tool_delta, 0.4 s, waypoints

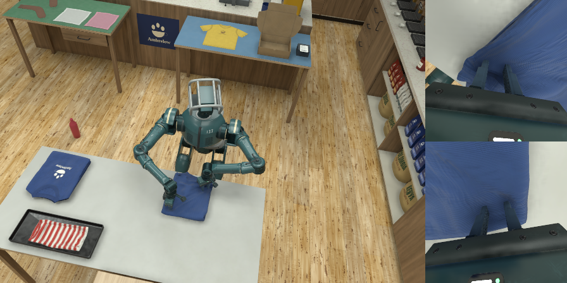R -126 1796 1037, -1 100 -1, -16 -1 -99, 30. L 83 1797 1175, -1 100 -1, -89 -1 -46, 29. Base. Camera 2618, 5 75 66, 100 -7 0

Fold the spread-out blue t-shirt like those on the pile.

R502481502500501500501 L483487502500500500501 B500500500
